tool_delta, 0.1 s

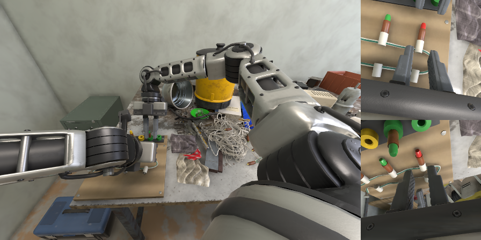R -108 320 356, -2 87 -50, 100 -1 -6, 20. L -113 327 276, 4 79 61, 100 0 -6, 22. Camera 384, 0 58 82, 100 0 0

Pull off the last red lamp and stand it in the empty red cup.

R500500500500500500500 L500500500500500501500
